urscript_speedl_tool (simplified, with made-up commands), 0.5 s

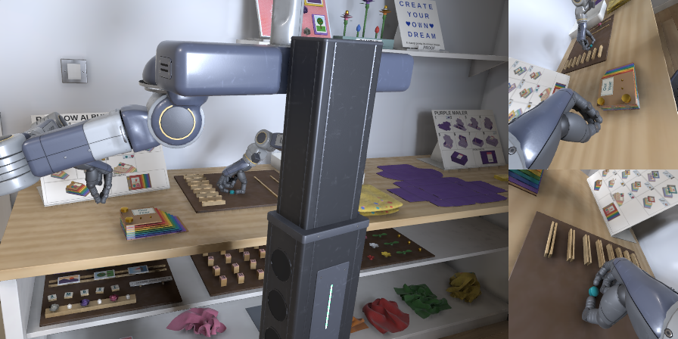R -47 553 1426, 0 100 0, -99 0 10, 12, tips 18 28 106, 18 66 108, 6 44 74, -10 40 66, -21 39 59. L -396 450 1068, 0 100 0, -55 0 -83, 0, tips 15 -43 124, 24 -50 125, 6 -51 125, -10 -41 60, -21 -40 54. Base. Camera 556, 2 30 95, 100 -6 0

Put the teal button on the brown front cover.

right: speedl(in_tool([0.000, 0.000, 0.000, 0.00, 0.00, 0.00]), a=5)
right: rq_move(245)
right: set_thumb([-0.001, 0.008, 0.000])
right: set_index([-0.001, -0.014, 0.001])
right: set_middle([0.000, 0.000, 0.000])
right: set_ring([0.000, 0.000, 0.000])
right: set_little([0.000, 0.000, 0.000])
left: speedl(in_tool([0.000, 0.000, 0.000, 0.00, 0.00, 0.00]), a=5)
left: rq_move(255)
left: set_thumb([0.000, 0.000, 0.000])
left: set_index([0.000, 0.000, 0.000])
left: set_middle([0.000, 0.000, 0.000])
left: set_ring([0.000, 0.000, 0.000])
left: set_little([0.000, 0.000, 0.000])
set_base([0.000, 0.000, 0.000])
